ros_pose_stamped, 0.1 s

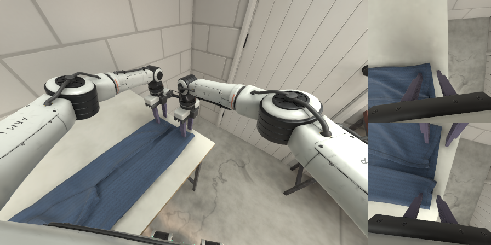R 554 55 22, 0 0 -100, 88 -47 0, 46. L 635 210 16, 0 0 -100, 88 -47 0, 48. Base. Head 8 46. Camera 149 11 503, 69 10 -72, 14 -99 0
right_pose: {position: {x: 0.5544, y: 0.0547, z: 0.0217}, orientation: {x: 0.858, y: 0.513, z: 0.001, w: 0.000}}
right_gripper: {position: 0.0457}
left_pose: {position: {x: 0.6346, y: 0.2101, z: 0.0163}, orientation: {x: -0.858, y: -0.514, z: 0.001, w: 0.000}}
left_gripper: {position: 0.0481}
base: {forward: 0.0000, left: 0.0000, turn_left: 0.000}
head: {pan: 0.141, tilt: 0.799}

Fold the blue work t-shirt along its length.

right_pose: {position: {x: 0.5549, y: 0.0548, z: 0.0205}, orientation: {x: 0.858, y: 0.513, z: 0.000, w: 0.000}}
left_pose: {position: {x: 0.6346, y: 0.2100, z: 0.0129}, orientation: {x: -0.858, y: -0.514, z: 0.001, w: 0.000}}
left_gripper: {position: 0.0480}
base: {forward: 0.0001, left: 0.0000, turn_left: 0.000}
head: {pan: 0.142, tilt: 0.799}
